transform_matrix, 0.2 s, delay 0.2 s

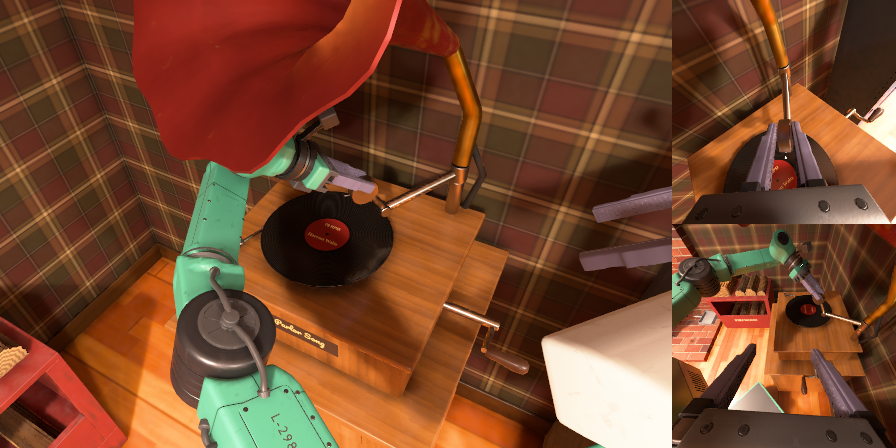R 300 -113 1171, 52 59 -62, 68 -72 -12, 80. L 629 33 1020, 20 -76 -62, -98 -19 -8, 21. Camera 41 238 1531, 69 -18 -70, -28 -96 -2
right matrix: 0.520 0.679 0.518 0.300 0.362 -0.724 0.586 -0.113 0.774 -0.117 -0.623 1.171; gripper: 0.080
left matrix: 0.051 -0.979 0.198 0.629 -0.625 -0.186 -0.758 0.033 0.779 -0.085 -0.621 1.020; gripper: 0.021

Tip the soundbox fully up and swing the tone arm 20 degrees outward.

right matrix: 0.520 0.679 0.518 0.300 0.361 -0.724 0.587 -0.115 0.774 -0.118 -0.622 1.170
left matrix: 0.054 -0.977 0.207 0.637 -0.570 -0.200 -0.797 -0.040 0.820 -0.075 -0.568 1.025; gripper: 0.018
